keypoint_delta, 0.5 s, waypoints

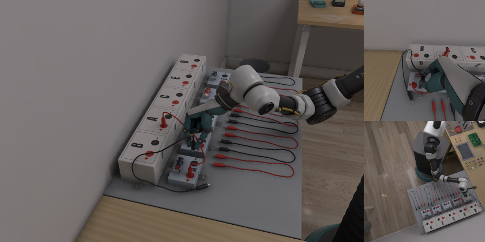R 23 638 692, -21 83 -51, -85 10 51, 1, tips 15 36 124, 16 60 126, 7 45 63, -10 43 56, -22 41 51. Base. Camera 1576, -1 63 78, 100 2 0

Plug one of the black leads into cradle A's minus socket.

R504545512494498498502497494t500507498i501491497m500500500r500500499l500500500 B500500500
